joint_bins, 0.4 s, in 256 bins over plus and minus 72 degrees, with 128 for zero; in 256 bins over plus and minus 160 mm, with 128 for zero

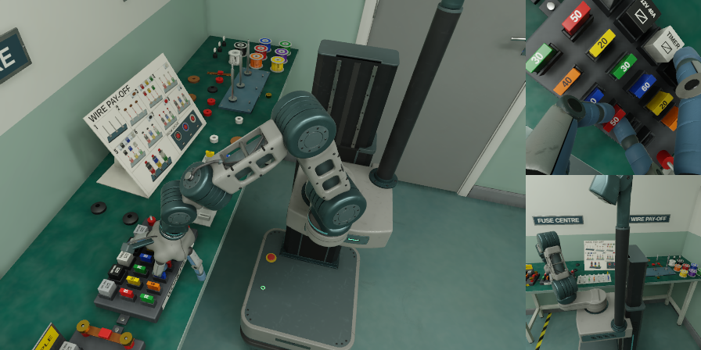R joints -3 60 18 112 13 37 115, 400 -367 63, -3 -26 -96, -100 1 3, 3, tips 0 -11 156, 98 0 156, 0 11 157, -98 0 156. Torso joints 521. Base. Camera 839 -46 869, -70 -14 -70, -24 97 5

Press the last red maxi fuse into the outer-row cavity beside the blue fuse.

128 128 123 127 129 134 126 15 128 124 128 128 128 128 128 132 128 128 128 128 128 128 128 128
